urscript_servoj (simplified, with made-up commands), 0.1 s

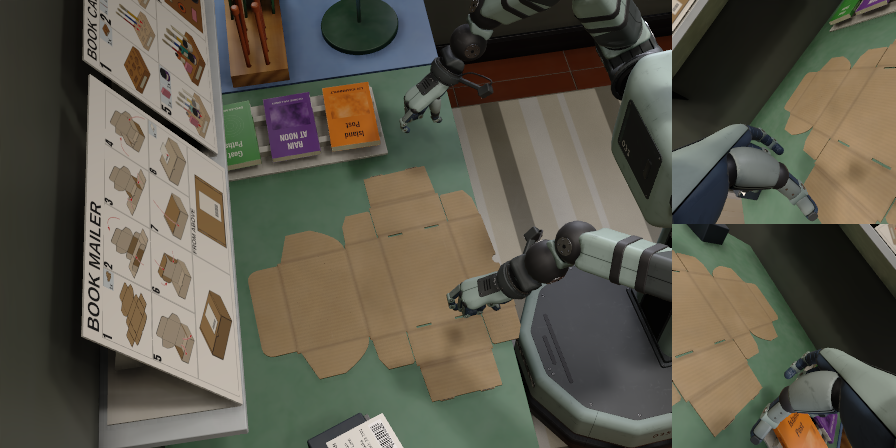R joints 155 -9 -30 129 -39 6 -19, 467 -244 173, 4 3 -100, 98 19 4, 40, tips 12 3 102, 13 73 99, 5 37 63, -9 33 55. L joints 145 43 41 125 44 7 -26, 488 185 180, 3 -3 -100, -98 19 -4, 40, tips 12 -2 102, 13 -73 99, 5 -36 63, -8 -34 56. Torso joints 634. Base. Camera 802 930 1653, -6 -55 -83, -97 21 -7
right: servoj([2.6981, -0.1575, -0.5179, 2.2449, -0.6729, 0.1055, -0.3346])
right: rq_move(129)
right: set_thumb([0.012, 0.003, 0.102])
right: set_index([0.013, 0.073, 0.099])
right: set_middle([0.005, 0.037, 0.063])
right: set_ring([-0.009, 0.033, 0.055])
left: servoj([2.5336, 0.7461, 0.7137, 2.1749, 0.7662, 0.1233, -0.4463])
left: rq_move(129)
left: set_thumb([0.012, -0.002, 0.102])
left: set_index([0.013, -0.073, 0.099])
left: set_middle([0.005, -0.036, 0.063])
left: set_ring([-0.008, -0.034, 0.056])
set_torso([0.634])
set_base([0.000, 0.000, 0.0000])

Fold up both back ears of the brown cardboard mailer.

right: servoj([2.5921, -0.0515, -0.4927, 2.1413, -0.7466, 0.1128, -0.4912])
right: rq_move(138)
right: set_thumb([0.013, 0.003, 0.098])
right: set_index([0.013, 0.070, 0.093])
right: set_middle([0.005, 0.036, 0.063])
right: set_ring([-0.009, 0.033, 0.056])
left: servoj([2.4445, 0.8112, 0.6874, 2.1050, 0.6127, 0.1250, -0.7027])
left: rq_move(138)
left: set_thumb([0.013, -0.002, 0.098])
left: set_index([0.013, -0.070, 0.093])
set_base([0.000, 0.000, -0.0001])
